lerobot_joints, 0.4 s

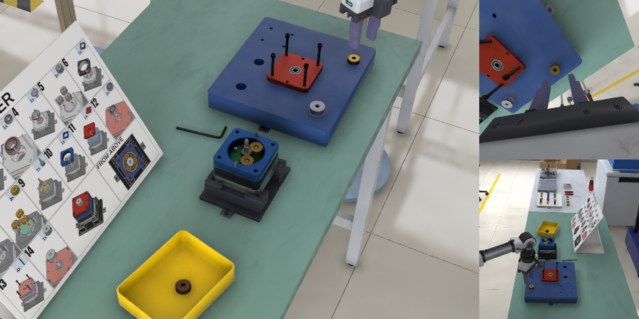R joints 71 96 -82 109 99 -95 -124, 691 -131 108, 1 0 -100, -29 -96 -1, 36. Torso joints 616. Camera 203 979 1024, 39 -55 -73, -81 -59 1
{"j1.pos": 71.2, "j2.pos": 96.3, "j3.pos": -81.9, "j4.pos": 108.8, "j5.pos": 98.6, "j6.pos": -95.2, "j7.pos": -124.4, "grip.pos": 33, "t1.pos": 616.5}

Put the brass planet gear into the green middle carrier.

{"j1.pos": 70.5, "j2.pos": 95.0, "j3.pos": -83.6, "j4.pos": 109.4, "j5.pos": 96.8, "j6.pos": -94.0, "j7.pos": -121.4, "grip.pos": 33, "t1.pos": 616.0}
